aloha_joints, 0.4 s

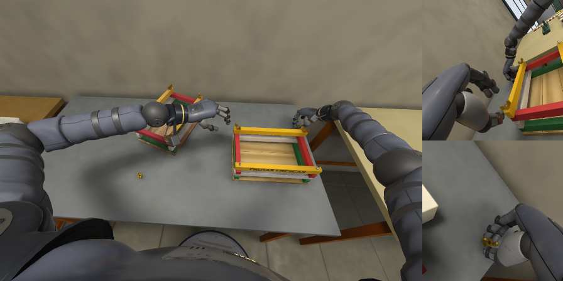R joints 66 29 -77 30 104 -42 -44, 722 -315 15, 0 0 -100, 86 51 0, 8, tips 14 33 124, 24 56 125, 7 57 125, -10 40 60, -21 40 55. L joints 59 56 -77 118 67 -15 2, 499 49 200, 29 -49 -82, -40 71 -57, 30, tips 15 -24 124, 23 -69 126, 6 -69 126, -10 -40 66, -22 -39 59. Torso joints 742. Base. Camera 121 14 624, 58 11 -81, 18 -98 0
[1.038, 0.974, -1.342, 2.056, 1.173, -0.259, 0.032, 0.32, 0.015, -0.024, 0.124, 0.023, -0.069, 0.126, 0.006, -0.069, 0.126, -0.010, -0.040, 0.066, -0.022, -0.039, 0.059, 1.154, 0.500, -1.341, 0.527, 1.819, -0.741, -0.770, 0.09, 0.014, 0.033, 0.124, 0.024, 0.056, 0.125, 0.007, 0.057, 0.125, -0.010, 0.040, 0.060, -0.021, 0.040, 0.055, 0.742, 0.000, 0.000, 0.000]

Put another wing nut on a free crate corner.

[1.036, 0.974, -1.341, 2.057, 1.170, -0.258, 0.033, 0.32, 0.015, -0.025, 0.124, 0.023, -0.069, 0.126, 0.006, -0.070, 0.126, -0.010, -0.040, 0.066, -0.022, -0.039, 0.059, 1.235, 0.595, -1.443, 0.704, 1.807, -0.752, -0.621, 0.00, 0.015, 0.040, 0.123, 0.023, 0.051, 0.123, 0.006, 0.054, 0.124, -0.010, 0.041, 0.058, -0.021, 0.040, 0.053, 0.743, 0.000, 0.000, 0.000]
